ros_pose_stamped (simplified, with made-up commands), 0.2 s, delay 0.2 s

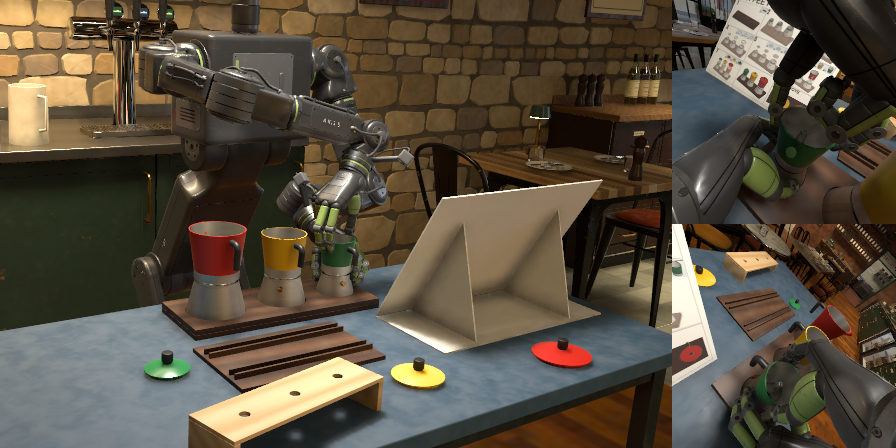R 469 -66 119, 1 -1 -100, 24 -97 1, 59, tips 8 9 124, 25 83 125, 8 84 125, -10 43 56, -22 42 51. L 462 -61 48, 57 -54 -62, -69 -72 0, 54, tips 12 -11 124, 24 -79 126, 7 -82 125, -10 -40 58, -21 -40 53. Base. Camera 1649 -1083 567, -74 63 -26, 64 77 6
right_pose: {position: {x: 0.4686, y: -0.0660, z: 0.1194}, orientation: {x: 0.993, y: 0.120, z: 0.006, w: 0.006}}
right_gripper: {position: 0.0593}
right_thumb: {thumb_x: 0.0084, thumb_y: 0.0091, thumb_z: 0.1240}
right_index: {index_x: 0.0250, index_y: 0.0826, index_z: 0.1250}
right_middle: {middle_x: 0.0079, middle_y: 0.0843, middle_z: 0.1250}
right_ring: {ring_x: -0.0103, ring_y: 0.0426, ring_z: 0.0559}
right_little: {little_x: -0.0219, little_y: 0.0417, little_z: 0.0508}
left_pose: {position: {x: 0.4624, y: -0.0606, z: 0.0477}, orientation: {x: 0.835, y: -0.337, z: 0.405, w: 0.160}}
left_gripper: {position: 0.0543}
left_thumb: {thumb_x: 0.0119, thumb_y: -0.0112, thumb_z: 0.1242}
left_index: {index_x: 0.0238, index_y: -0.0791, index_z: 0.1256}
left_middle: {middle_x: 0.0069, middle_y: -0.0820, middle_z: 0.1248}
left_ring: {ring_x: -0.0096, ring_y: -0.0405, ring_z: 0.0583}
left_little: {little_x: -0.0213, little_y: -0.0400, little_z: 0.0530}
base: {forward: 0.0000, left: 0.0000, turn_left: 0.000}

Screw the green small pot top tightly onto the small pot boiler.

right_pose: {position: {x: 0.4676, y: -0.0643, z: 0.1185}, orientation: {x: 0.999, y: 0.053, z: 0.003, w: 0.002}}
right_gripper: {position: 0.0447}
right_thumb: {thumb_x: 0.0237, thumb_y: 0.0388, thumb_z: 0.1202}
right_index: {index_x: 0.0218, index_y: 0.0663, index_z: 0.1234}
right_middle: {middle_x: 0.0054, middle_y: 0.0672, middle_z: 0.1223}
right_ring: {ring_x: -0.0104, ring_y: 0.0429, ring_z: 0.0558}
right_little: {little_x: -0.0215, little_y: 0.0417, little_z: 0.0507}
left_pose: {position: {x: 0.4640, y: -0.0599, z: 0.0459}, orientation: {x: 0.837, y: -0.333, z: 0.405, w: 0.157}}
left_gripper: {position: 0.0388}
left_thumb: {thumb_x: 0.0194, thumb_y: -0.0343, thumb_z: 0.1211}
left_index: {index_x: 0.0224, index_y: -0.0701, index_z: 0.1246}
left_middle: {middle_x: 0.0062, middle_y: -0.0700, middle_z: 0.1222}
left_ring: {ring_x: -0.0106, ring_y: -0.0422, ring_z: 0.0560}
left_little: {little_x: -0.0215, little_y: -0.0419, little_z: 0.0507}
base: {forward: 0.0000, left: -0.0002, turn_left: 0.000}
